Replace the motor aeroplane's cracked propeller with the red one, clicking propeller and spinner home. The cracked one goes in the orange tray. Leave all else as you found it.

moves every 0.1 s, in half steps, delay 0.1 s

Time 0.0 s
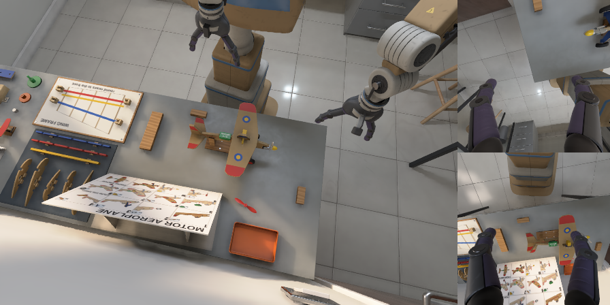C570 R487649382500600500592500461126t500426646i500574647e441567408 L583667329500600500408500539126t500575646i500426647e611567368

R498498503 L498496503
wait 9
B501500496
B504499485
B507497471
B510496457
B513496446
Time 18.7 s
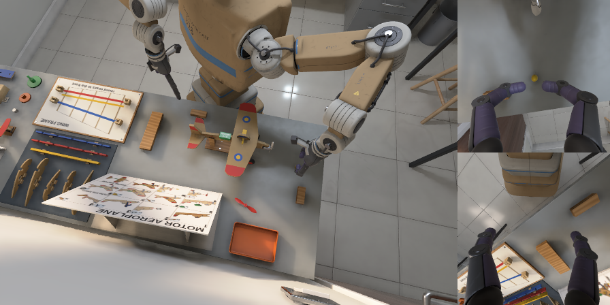C570 R440696391500600500560500420126t500426646i500574647e409618433 L558705317473596506536505593024t500521630i500480630e594620363

L489478512518492566500
L487486513520492567500
L485492514520494567500
L486496517519496564500
L486500517521496562500
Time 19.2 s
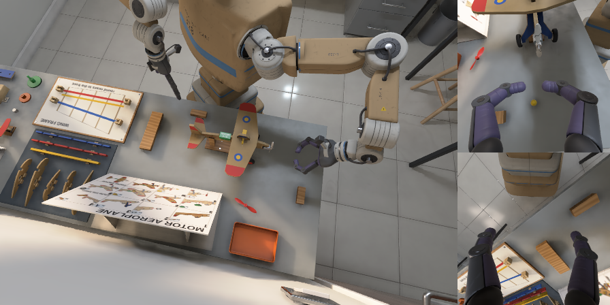C570 R440696391500600500560500420126t500426646i500574647e409618433 L553701320422561517526506596024t500521630i500480630e597631362

L484504516521496565500
L480508518521496565500
L474510521519496557500
L457508524516498547500
L443504524511500534500
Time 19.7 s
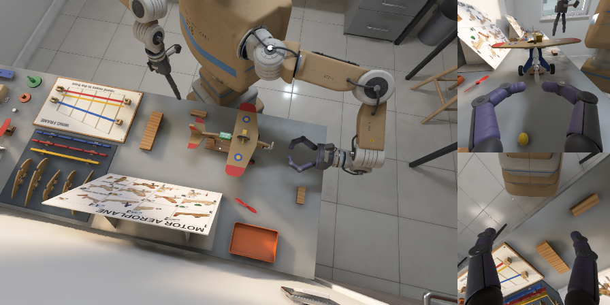C570 R440696391500600500560500420126t500426646i500574647e409618433 L546702325402508520520501598024t500521630i500480630e596649351

L443500519506500516500
L452498513
L467498509
L478498507
L489498505
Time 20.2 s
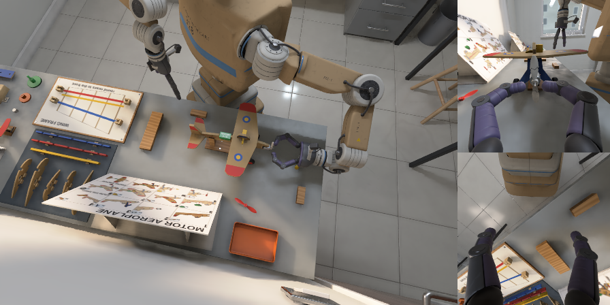C570 R440696391500600500560500420126t500426646i500574647e409618433 L534703328402500520520500598024t500521630i500480630e598660359

L494496505
L498496503
hold
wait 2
Lt500495500i500505500
L499496504500502500500
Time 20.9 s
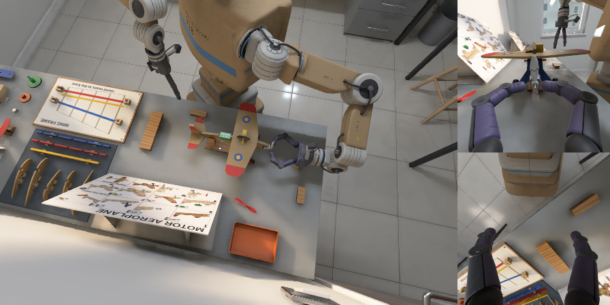C570 R440696391500600500560500420126t500426646i500574647e409618433 L534703328402500520520500598024t500520630i500480630e598660360

Li500505500
Lt500497500i500505500
Li500505500
Lt500497500i500505500
Lt500502500i500505500
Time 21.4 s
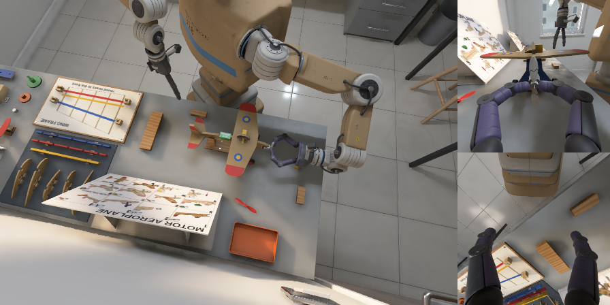C570 R440696391500600500560500420126t500426646i500574647e409618433 L534703328402500521521500598010t500514630i500488631e598660359

Lt500499499i500504498
Lt500493495i500512492
Lt500486492i500518487
Lt500486491i500519486
Lt500485491i500521485
hold
L502496501
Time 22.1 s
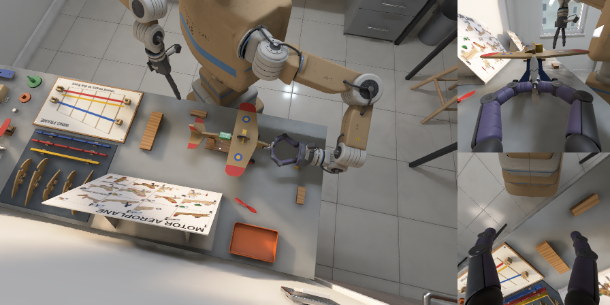C570 R440696391500600500560500420126t500426646i500574647e409618433 L534703328402500521521500598006t500513629i500490630e598660359

L504496501
L506496502
L506496502
L512496501
L512498501
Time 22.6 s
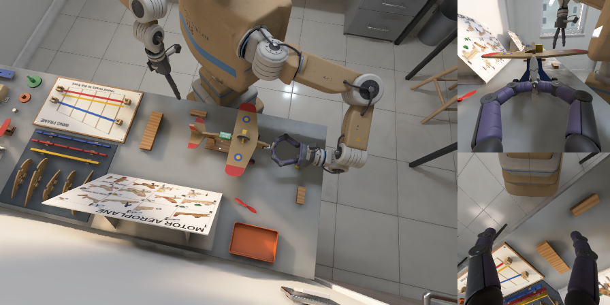C570 R440696391500600500560500420126t500426646i500574647e409618433 L535702328402500521521500598006t500513630i500490630e598658357

L506498502
hold
L501496503
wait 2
L509496501t500487492i500520486
L518496498t500490494i500517489
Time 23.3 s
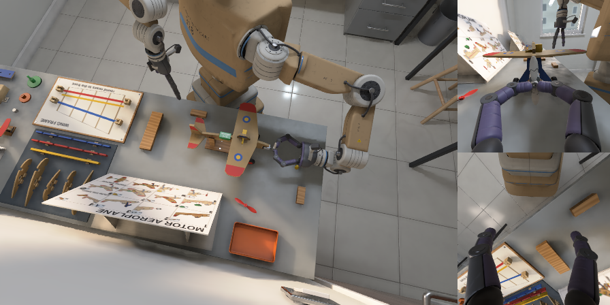C570 R440696391500600500560500420126t500426646i500574647e409618433 L536703327402500521521500598006t500513630i500490631e597657356

L533498494t500492495i500514491
L545498484497500498500t500493496i500512493
L541492460486502485500t500494497i500510494
L528486434474504470500t500495497i500509495
L513482410465508459500
